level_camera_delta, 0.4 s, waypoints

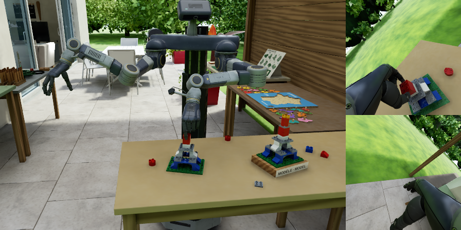R -554 335 1298, 0 100 0, -65 0 -76, 96, tips 15 -12 123, 21 106 124, 4 106 125, -13 107 122, -28 104 102. L 62 477 1090, -1 100 0, 18 0 98, 16, tips 15 -26 123, 15 -69 125, 7 -45 62, -10 -43 56, -22 -41 51. Base. Camera 632, 0 33 94, 100 0 0

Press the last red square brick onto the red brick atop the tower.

R500500500t500500500 L500496499500500500513t500510500i500492500m500501506r500500504l501501504 B500500500
